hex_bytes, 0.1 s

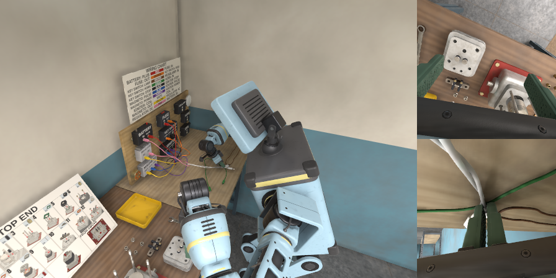R 126 850 1078, 55 82 18, -31 1 95, 5. L -25 642 426, 0 100 0, -19 0 -98, 110. Base. Camera 870, 2 52 85, 100 -4 0

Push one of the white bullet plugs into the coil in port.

800800800800800800CA2800800800800800800000800800800
